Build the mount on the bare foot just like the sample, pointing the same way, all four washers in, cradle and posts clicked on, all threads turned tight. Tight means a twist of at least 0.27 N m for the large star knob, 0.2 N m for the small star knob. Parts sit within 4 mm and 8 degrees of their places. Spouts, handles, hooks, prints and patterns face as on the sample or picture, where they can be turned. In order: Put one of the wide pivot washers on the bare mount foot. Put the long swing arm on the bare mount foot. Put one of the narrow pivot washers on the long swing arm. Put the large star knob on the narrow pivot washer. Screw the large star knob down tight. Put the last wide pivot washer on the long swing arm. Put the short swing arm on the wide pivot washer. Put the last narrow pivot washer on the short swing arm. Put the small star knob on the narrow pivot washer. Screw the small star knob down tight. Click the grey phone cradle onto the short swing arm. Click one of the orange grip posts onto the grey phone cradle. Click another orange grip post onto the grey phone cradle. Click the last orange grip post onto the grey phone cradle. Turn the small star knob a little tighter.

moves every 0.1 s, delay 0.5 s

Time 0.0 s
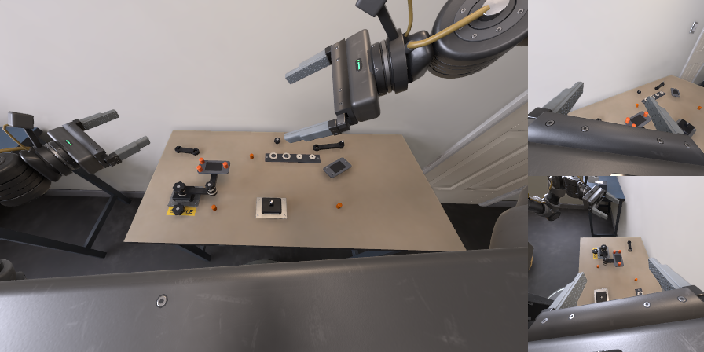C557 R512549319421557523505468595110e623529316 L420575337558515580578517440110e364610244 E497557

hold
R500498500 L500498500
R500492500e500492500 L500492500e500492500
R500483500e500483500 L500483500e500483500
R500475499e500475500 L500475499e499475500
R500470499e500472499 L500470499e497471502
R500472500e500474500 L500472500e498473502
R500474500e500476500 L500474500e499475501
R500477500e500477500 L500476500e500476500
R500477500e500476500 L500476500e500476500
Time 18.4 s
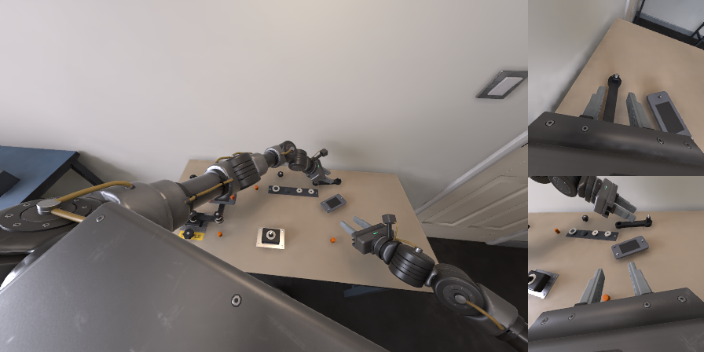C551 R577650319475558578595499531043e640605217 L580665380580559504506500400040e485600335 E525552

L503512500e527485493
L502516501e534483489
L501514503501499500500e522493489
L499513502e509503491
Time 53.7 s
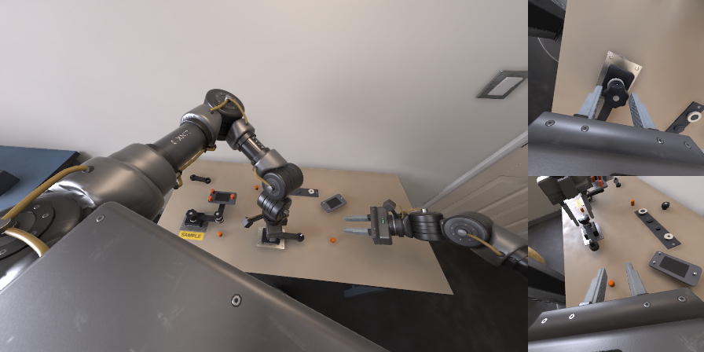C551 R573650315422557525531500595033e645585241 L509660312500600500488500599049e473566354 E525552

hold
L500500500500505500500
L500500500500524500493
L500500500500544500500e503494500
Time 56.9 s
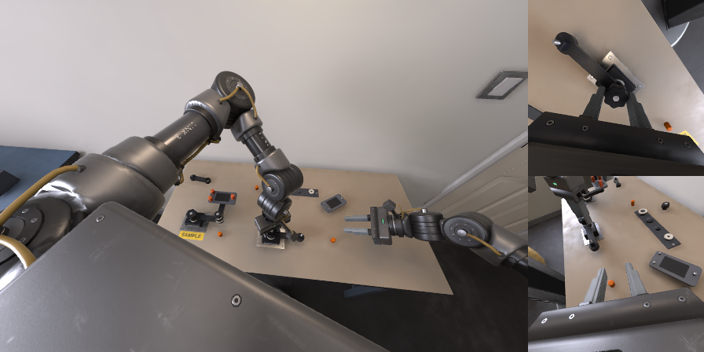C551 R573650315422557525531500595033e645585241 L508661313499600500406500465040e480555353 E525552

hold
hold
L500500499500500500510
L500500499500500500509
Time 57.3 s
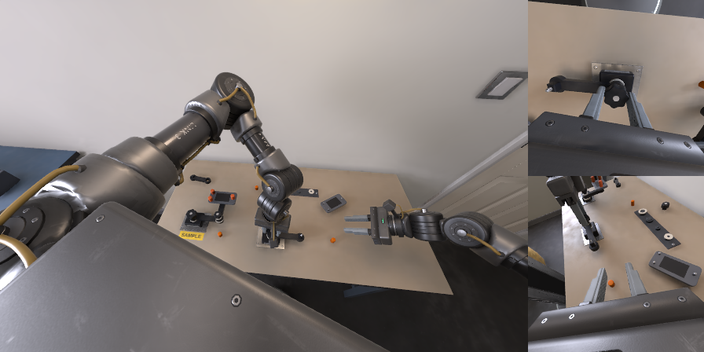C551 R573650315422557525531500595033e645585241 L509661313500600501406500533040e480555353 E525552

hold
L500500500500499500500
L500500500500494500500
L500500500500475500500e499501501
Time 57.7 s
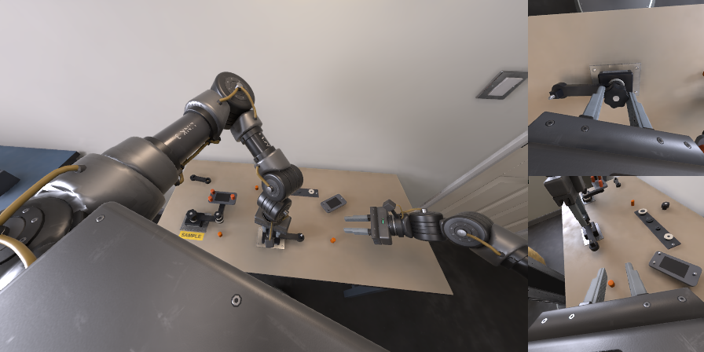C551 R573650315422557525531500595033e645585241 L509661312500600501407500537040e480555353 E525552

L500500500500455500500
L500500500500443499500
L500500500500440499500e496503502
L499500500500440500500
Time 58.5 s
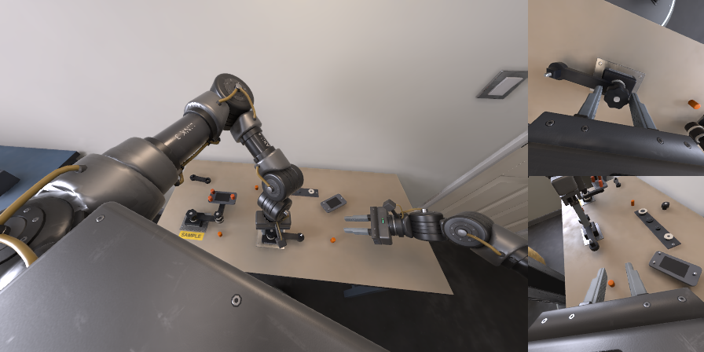C551 R573650315422557525531500595033e645585241 L509661312500600500400500490049e479557353 E525552

L500500500500440499500e496504501
L500500500500440499500
L500500500500439500500
L500500500500439500500
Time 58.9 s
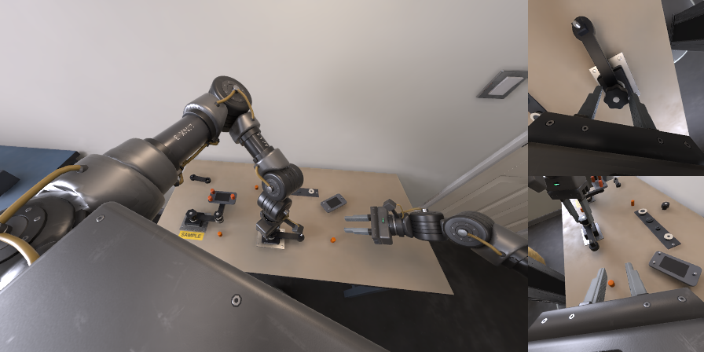C551 R573649315422557525531500595033e645585241 L509661312500600500445500417049e477559354 E525552

L500500500500440500500
L500500500500440500500e499503500
L499500499500440500500
L500499500500440500500
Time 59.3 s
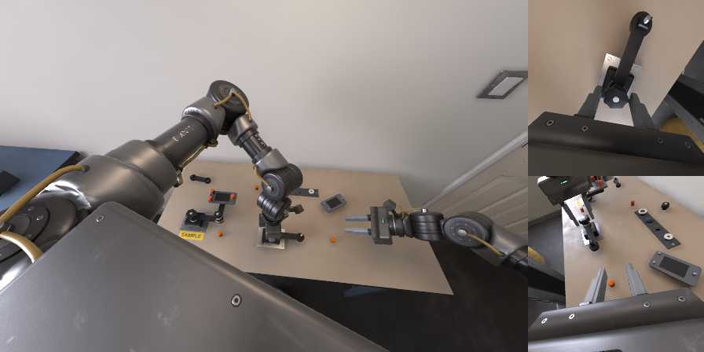C551 R573650315422557525531500595033e645585241 L509661312501600500511500401049e476561354 E525552

L500500499500440500500
L500500500500440500500
L500500500500440500500e498504500
L499500500500440500500
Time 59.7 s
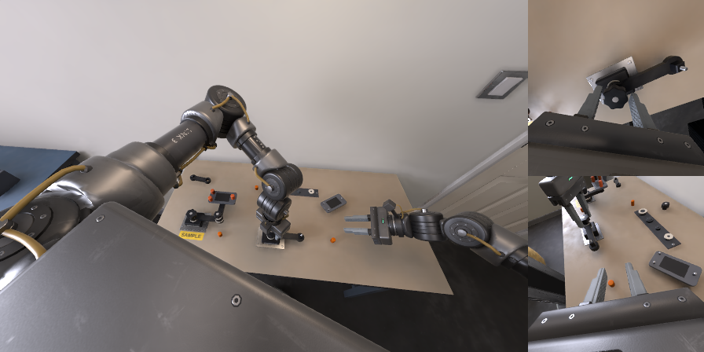C551 R573650315422557525531500595033e645585241 L509661312500600500585500447049e475563354 E525552

L500500500500439500500
L500500500500439500500
L500500500500439500500e501499500
L500500500500440500500e504491501
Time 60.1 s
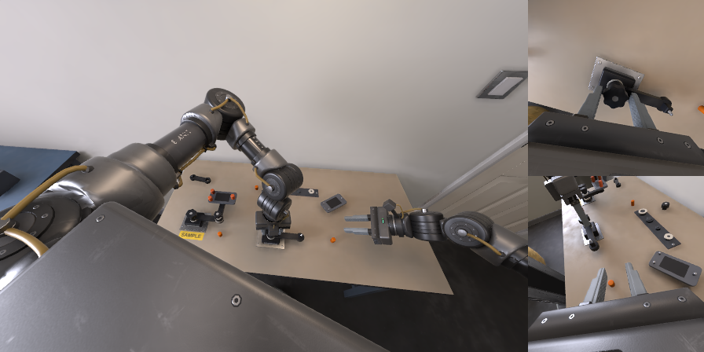C551 R573650315422557525531500595033e645585241 L509661312500600500597500523049e473566354 E525552

L500500500500442500500
L500499500500450500500e501497500
L499500499500462500500
L500500500500478500500
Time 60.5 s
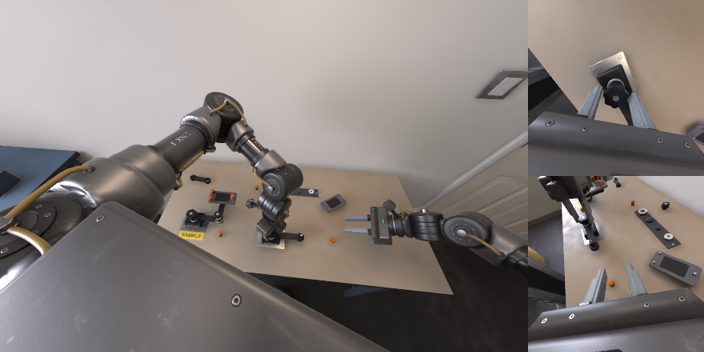C551 R573650315422557525531500595033e645585241 L509661312500600500552500586049e472567354 E525552

L500500500
hold
L500500500500501500485
hold
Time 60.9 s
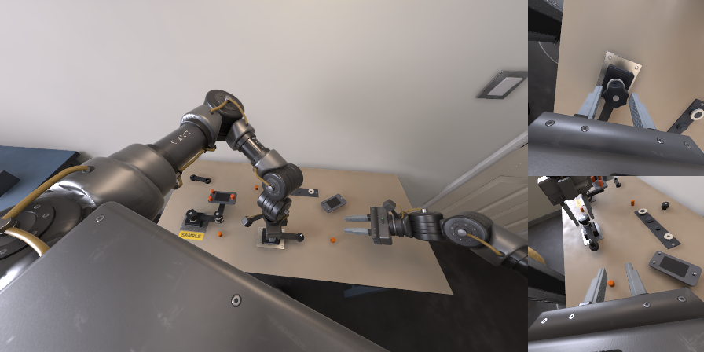C551 R573650315422557525531500595033e645585241 L509661312500600500483500599049e473566354 E525552

hold
hold
hold
hold
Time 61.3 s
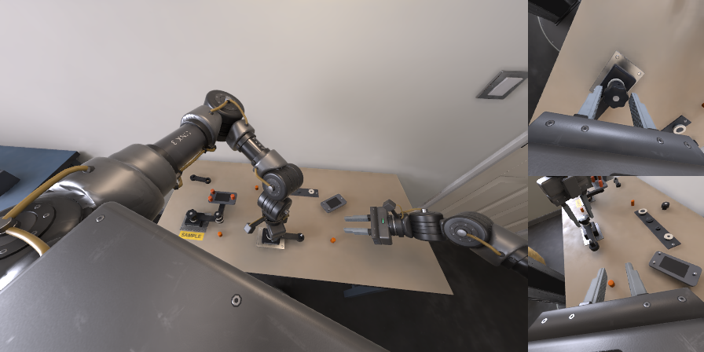C551 R573650315422557525531500595033e645585241 L509661312500600500470500596049e473566354 E525552

L500499500500505500493
L500500500500524500504
L500500500500544500500
L500500500500557500500e504493500
L499500500500560500500
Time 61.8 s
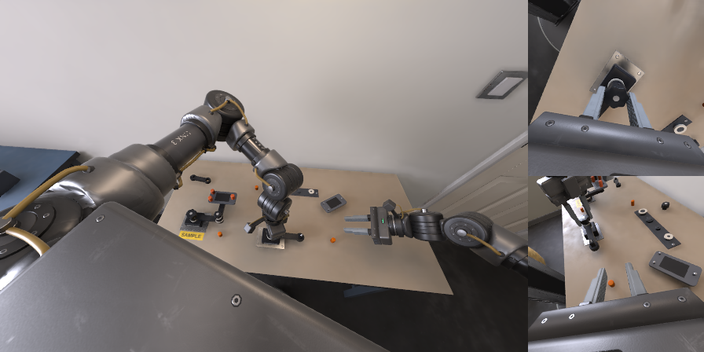C551 R573650315422557525531500595033e645585241 L509661312500600500471500596040e473566354 E525552

L499500500500561500500
L500500500500561500500
L500500501500561500500
L500500501500560500500e505492499
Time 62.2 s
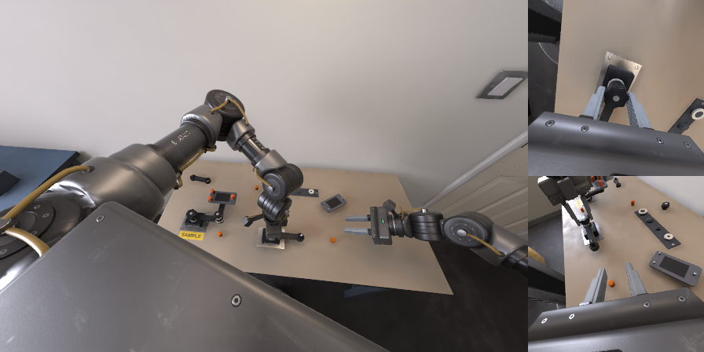C551 R573650315422557525531500595033e645585241 L509661312500600500508500600040e474566354 E525552

L500500501500560500500
L500500501500560500500
L500500501500560500500
L501500501500561500500
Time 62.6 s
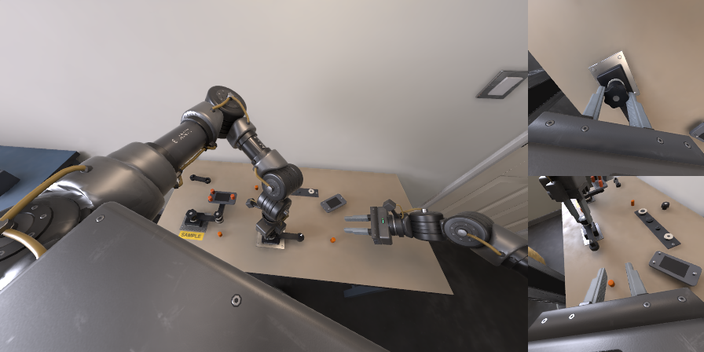C551 R573650315422557525531500595033e645585241 L509661312500600500583500556040e475563354 E525552

L501500501500561500500e505492499
L501500501500561500500
L501500501501561500500
L502500501500561500500
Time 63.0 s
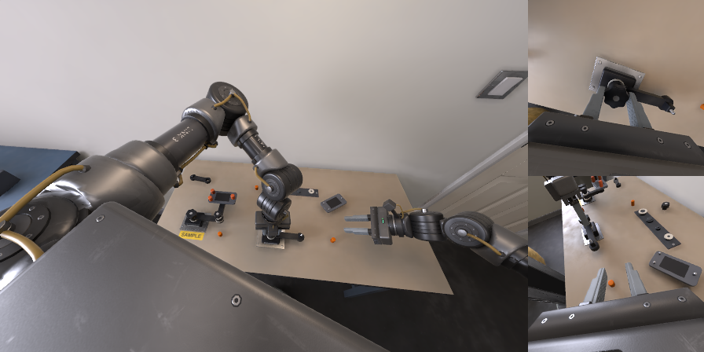C551 R573650315422557525531500595033e645585241 L508661312500600500600500491040e476561354 E525552

L502500501500560500500e506493498
L502500501500561500500
L502500500500560500500
L502500500500561500500
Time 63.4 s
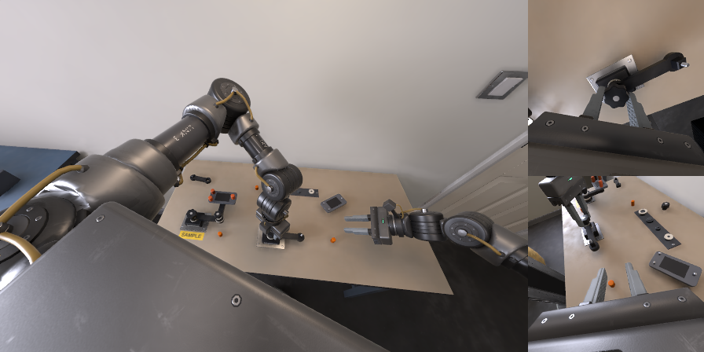C551 R574650315422557525531500595033e645585241 L508661312500600500555500416040e478559354 E525552

L502500500500561499500e505492498
L502500500500560499500e503496498
L502500499500561500500e499504500
L502500499500560500500
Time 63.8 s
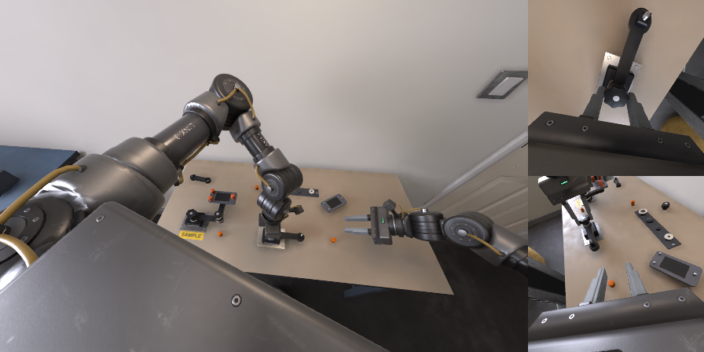C551 R574649315422557525531500595033e645585241 L508661313500600500479500402040e479556353 E525552

L502500499500561500500
L501500499500558500500
L501500499500550500500
L501500499500538500500
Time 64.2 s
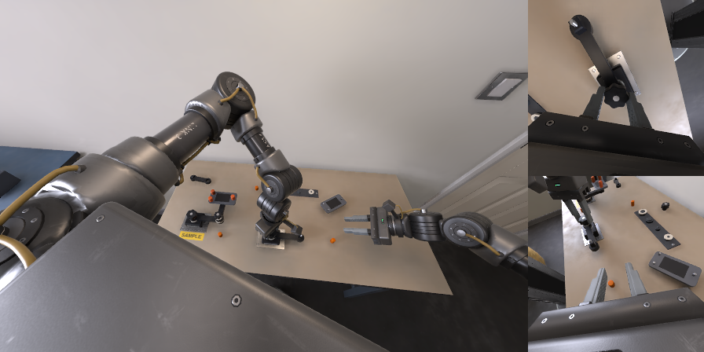C551 R573650315422557525531500595033e645585241 L508662313500600500421500438040e481555353 E525552

L501500499500522500500
hold
hold
hold
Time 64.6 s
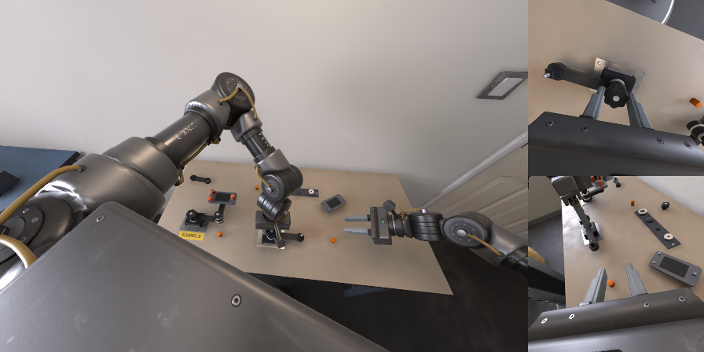C551 R574650315422557525531500595033e645585241 L509661313500600501401500511040e480556353 E525552

L500500499500500500510
L500500499500500500509
hold
hold
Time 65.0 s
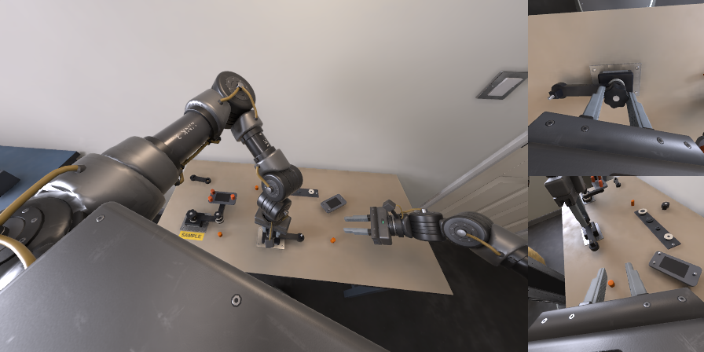C551 R573650315422557525531500595033e645585241 L509661313500600501407500537040e481555352 E525552

L500500500500494500500
L500500500500475500500
L500500500500455500500e498503501
L500500500500443500500
L500499500500440500500
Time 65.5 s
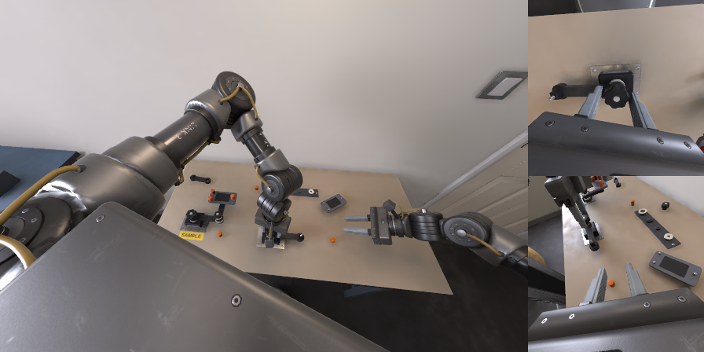C551 R573650315422557525531500595033e645585241 L509661312500600500407500537049e481555353 E525552

L500499500500439499500
L499500500500440499500e496504501
L500501499500439499500
L500500500500439500500
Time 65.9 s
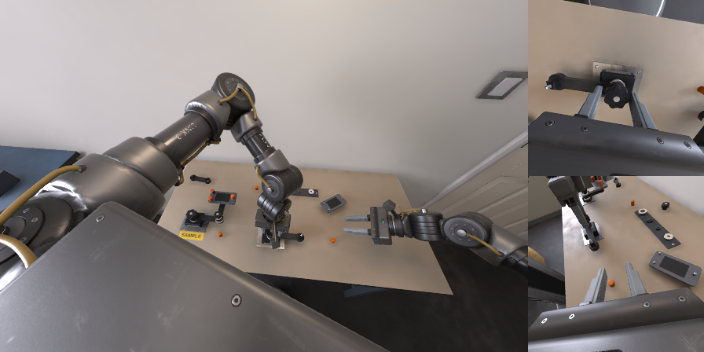C551 R573650315422557525531500595033e645585241 L509661312500600500401500510049e480556353 E525552

L500500500500439500500
L500500500500440500500
L500500500500440500500
L500500500500440500500e496504502
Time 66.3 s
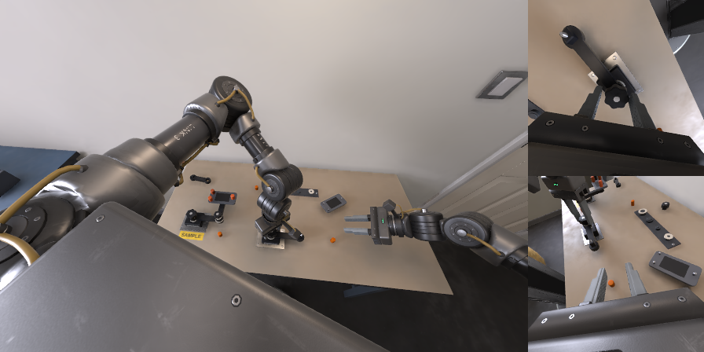C551 R573650315422557525531500595033e645585241 L509661312500600500430501429049e478558353 E525552

L500500500500440500500
L500500500500440500500
L499500499500439500500e497504501
L499500500500439500500
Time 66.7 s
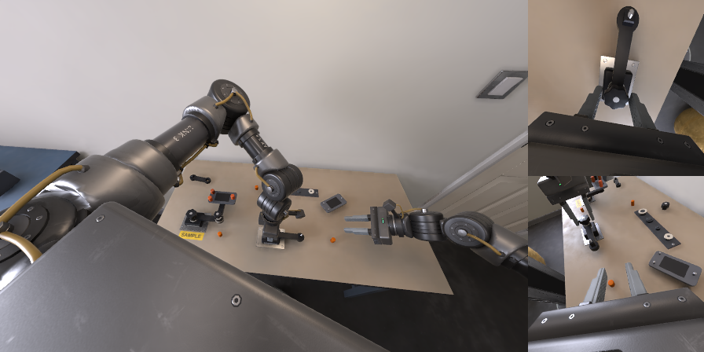C551 R573650315422557525531500595033e645585241 L509661313500600501492501400049e477560354 E525552

L500500500500439500500
L500500500500439500500
L500500499500439500500e498504500
L500499500500440500500
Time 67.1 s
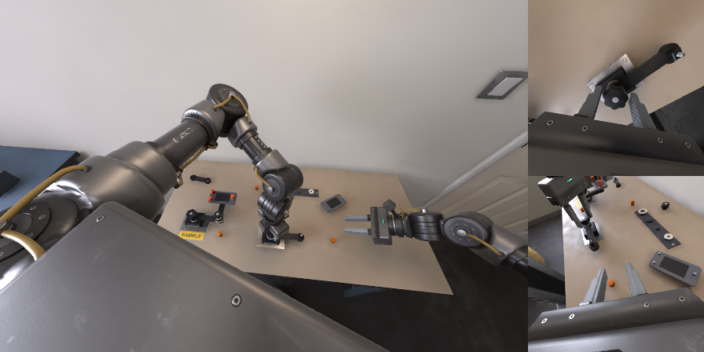C551 R573650315422557525531500595033e645585241 L509661313500600500572500431049e475563354 E525552

L500500499500440500500
L500500500500440500500
L499500500501439500500
L500500501501440500500e499504500
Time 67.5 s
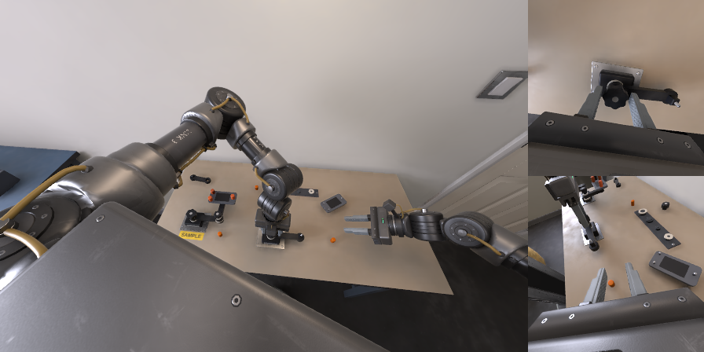C551 R573650315422557525531500595033e645585241 L509661313500600500600500503049e474565354 E525552

L500500500500439500500e504496499
L500500500500441499500e505490500
L500499500500450500500
L500500499500462500500
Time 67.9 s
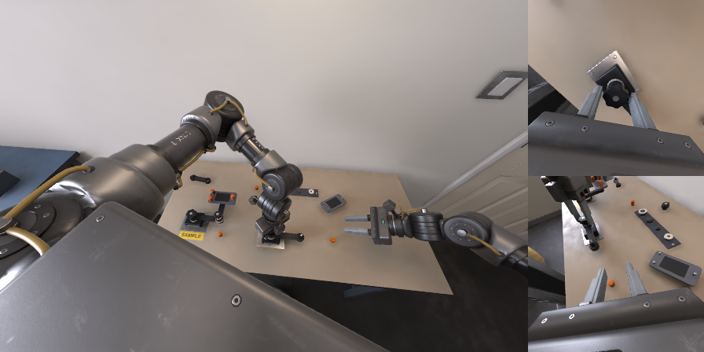C551 R573650315422557525531500595033e645585241 L509661312500600500575500567049e473567354 E525552

L500500499500479500500
L499500500500491500500
hold
L500500500500500500485
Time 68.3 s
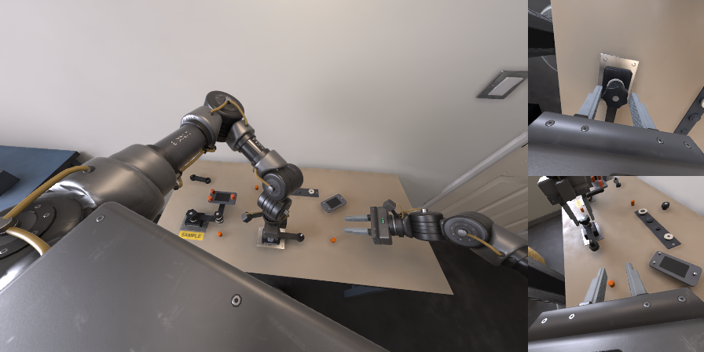C551 R573650315422557525531500595033e645585241 L509661312500600500505500600049e474566354 E525552

hold
hold
hold
hold
